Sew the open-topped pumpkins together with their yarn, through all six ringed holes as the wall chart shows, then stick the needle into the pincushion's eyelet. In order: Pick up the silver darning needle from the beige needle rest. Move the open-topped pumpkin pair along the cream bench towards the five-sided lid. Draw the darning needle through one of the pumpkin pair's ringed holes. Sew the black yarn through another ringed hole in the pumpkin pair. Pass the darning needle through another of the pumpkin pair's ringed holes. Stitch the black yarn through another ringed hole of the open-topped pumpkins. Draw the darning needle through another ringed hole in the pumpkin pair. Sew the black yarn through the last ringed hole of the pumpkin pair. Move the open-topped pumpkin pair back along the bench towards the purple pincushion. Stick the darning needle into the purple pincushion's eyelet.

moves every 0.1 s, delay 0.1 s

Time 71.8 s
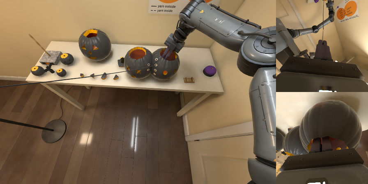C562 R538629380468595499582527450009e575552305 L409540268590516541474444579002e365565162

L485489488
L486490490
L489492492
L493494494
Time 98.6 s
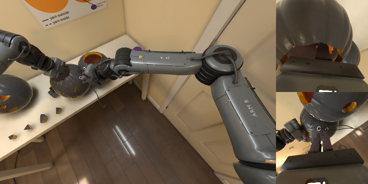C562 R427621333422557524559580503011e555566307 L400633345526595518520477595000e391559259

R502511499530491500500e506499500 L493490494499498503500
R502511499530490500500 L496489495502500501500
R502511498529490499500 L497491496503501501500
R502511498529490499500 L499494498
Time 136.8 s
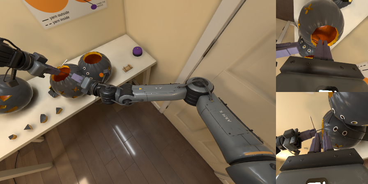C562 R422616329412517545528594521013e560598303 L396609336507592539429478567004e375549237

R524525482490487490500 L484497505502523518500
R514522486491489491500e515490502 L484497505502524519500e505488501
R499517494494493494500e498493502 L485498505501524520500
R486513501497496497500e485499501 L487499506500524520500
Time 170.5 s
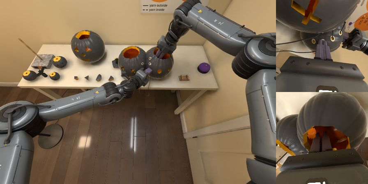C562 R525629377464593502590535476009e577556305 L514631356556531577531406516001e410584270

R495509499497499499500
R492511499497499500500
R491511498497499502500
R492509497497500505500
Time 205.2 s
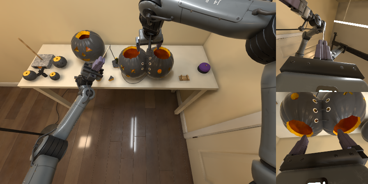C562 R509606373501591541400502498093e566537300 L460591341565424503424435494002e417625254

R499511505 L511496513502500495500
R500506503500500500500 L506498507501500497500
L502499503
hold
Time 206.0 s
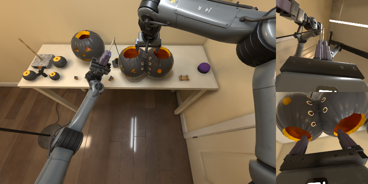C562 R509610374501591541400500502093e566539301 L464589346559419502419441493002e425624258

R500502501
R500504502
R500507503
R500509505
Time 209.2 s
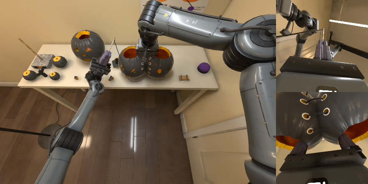C562 R509622380501592540400500502089e562546304 L464589346559419502419441493002e425624258

R504484505
R508482509
R514484514
R520481516501500500500
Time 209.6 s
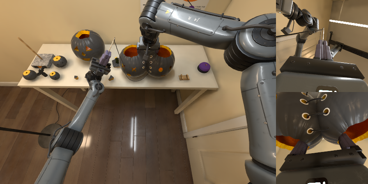C563 R511620381501592540400500502089e563545304 L464589346559419502419441493002e425624258

R524485517
R525489519501500500500
R525493520502500500500
R525492519
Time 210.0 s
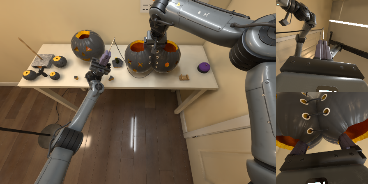C563 R521618388500592540400500501089e567545304 L464589346559419502419441493002e425624258

R525491519501500500500e502500501
R526492520501500500500e501502501
R526492520e499503502
R526492519e498503502
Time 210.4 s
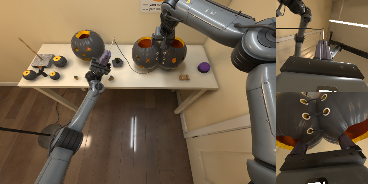C563 R534617397499592540400500499089e569548305 L464589346559419502419441493002e425623258

R525492519501500499500e494504502
R524492520e491508502
R523493519501500500500e489511503
R520494516e488512503
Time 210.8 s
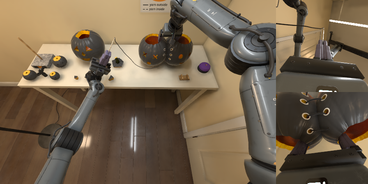C563 R545618405499592540400500498089e565553306 L464589346559419502419441493002e425623258

R514497511e491508502
R508499507501501499500e496504501
R503499504e501502501
R501499503e503501501
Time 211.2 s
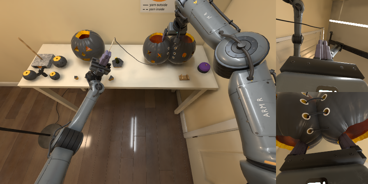C563 R550620409499591540400500498089e562557307 L464589346559419502419441493002e425624258

R501498502e503499500
R501496502e503498500
R501494502e503497500
R500501503501499500510e503498499
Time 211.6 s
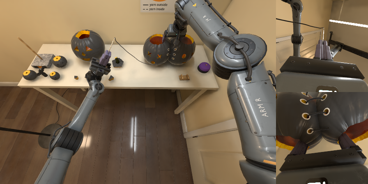C563 R550622409499592540400500498089e562558307 L464589346559419502419441493002e425623258

Re504498499
hold
hold
hold
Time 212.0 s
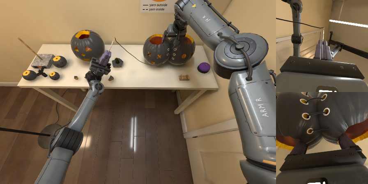C562 R550622409499591540400500498093e562557307 L464589346559419502419441493002e425624258

R500502500500500500500
R500502500
hold
hold
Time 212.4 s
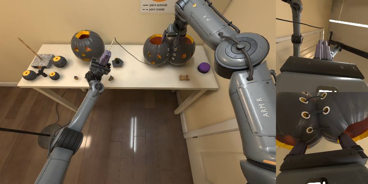C562 R550622409499591541400500498094e563557307 L464589346559419502419441493002e425624258

hold
R500499499
R500496498 L501500500
R500489497
R500482497
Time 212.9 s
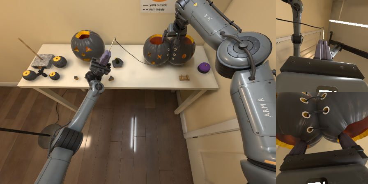C562 R550620409499591541400500498094e563556306 L464589346559419502419441493002e425624258

R500477496
R497475493500498501460
R488474488499494503460 L500500499
R477473482498489506460e520477492 L500500499
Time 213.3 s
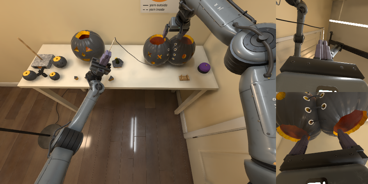C562 R548609405495591540400497494094e568548304 L464589346559419502419441493002e425624258

R463472476498481510500
R453471472497476514460
R448470470496474515460
R445469469496472515464
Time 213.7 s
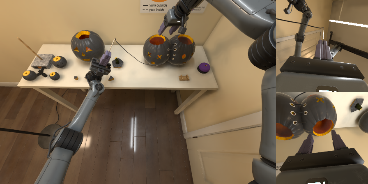C562 R528596393467589530410479462054e576541301 L464589346559419502419441493002e425624258

R446469469497472516500
R447469468497472516500e488493499
R447469468496472516500e479492499
R447468468496472516500e471494500
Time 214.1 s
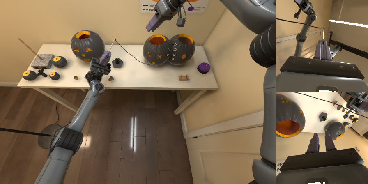C562 R505582379439579506441459431022e571538300 L464589346559419502419441493002e425624258

R449469467497473516500e467498500
R451470467497474515500e466501500
R456479470497477513500
R463489474498482510500
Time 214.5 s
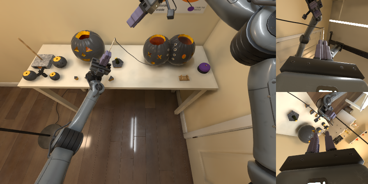C562 R483569365427564476482447417022e556538300 L464589346559419502419441493002e425624258

R472503480498490506500
R481513485499496503500
R489513490
R494508494
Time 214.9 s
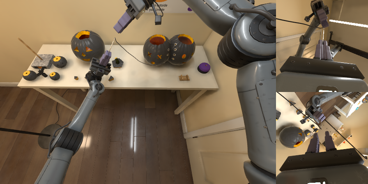C562 R474573358426559468493445417022e555541302 L464589346559419502419441493002e425624258

hold
hold
R500500500
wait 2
R499502499501499500500
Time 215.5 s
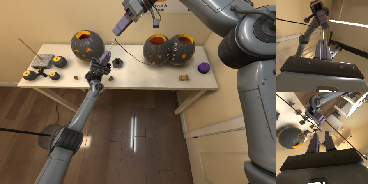C562 R473574357426559468493445417022e556541302 L464589346559419502419441493002e425624258

R498504498502499501500
R496506497502498502500
R496507496503498502500
R495507495
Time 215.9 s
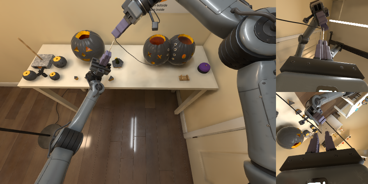C562 R472576356425558468496448415022e558543303 L464589346559419502419441493002e425624258

R496507496501499500500
R497505497
R498503498
R499501500
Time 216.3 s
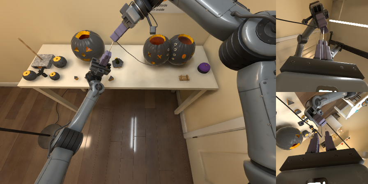C562 R470578354426559468497449414022e559544303 L464589346559419502419441493002e425624258

hold
hold
R500500500500500500478
hold
hold
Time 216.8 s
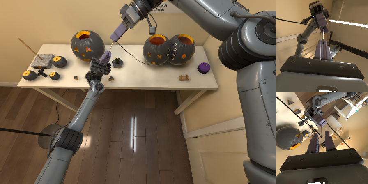C562 R470578354426559468497449414022e559544303 L464589346559419502419441493002e425624258

hold
hold
hold
hold
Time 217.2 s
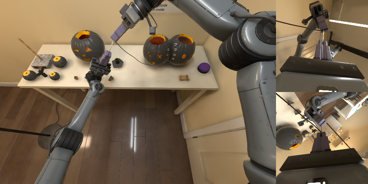C562 R470578354426558468497449414003e559544303 L464589346559419502419441493002e425624258

hold
hold
hold
hold
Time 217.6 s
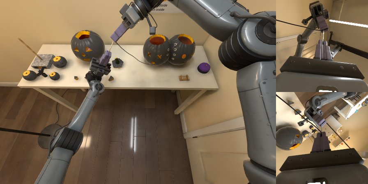C562 R470578354426558467497449414003e559544303 L464589346559419502419441493002e425624258

hold
L500500500500500500514
hold
hold
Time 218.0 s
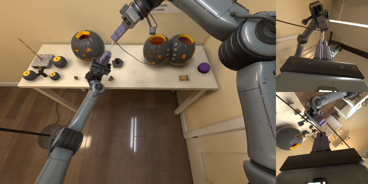C562 R470578354426558467497449414003e559544303 L464589346559419502419441493002e425624258

hold
hold
hold
hold
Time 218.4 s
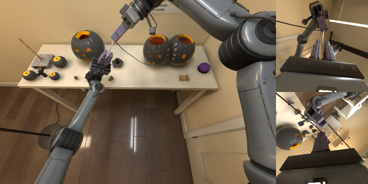C562 R470579354426559468497449414001e559544303 L464589346559419502419441493016e425624258

hold
L499501500
L498503498
L495507496
